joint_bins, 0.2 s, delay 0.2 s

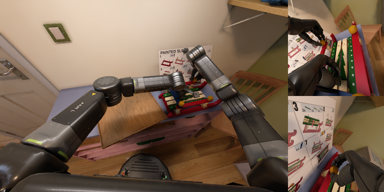R joints 68 26 -49 67 19 -107 86, 619 -322 139, 0 0 -100, 36 -93 0, 20, tips 16 29 124, 24 64 125, 5 65 126, -10 41 59, -21 40 54. L joints 79 -8 -90 66 54 -56 39, 498 -211 79, 0 0 -100, -73 68 0, 15, tips 15 -32 125, 24 -62 125, 7 -62 126, -10 -40 66, -21 -39 60. Torso joints 295. Base. Head 3 49. Camera 89 4 581, 63 3 -78, 5 -100 0

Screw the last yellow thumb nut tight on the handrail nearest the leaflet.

128 128 128 128 127 128 129 14 128 128 128 128 128 128 128 128 128 128 129 127 128 129 127 128 128 128 128 128 128 128 73 128 128 128 128 128 128 128 128 128 128 128 128 128 128 128 128 128 128 128 128 128
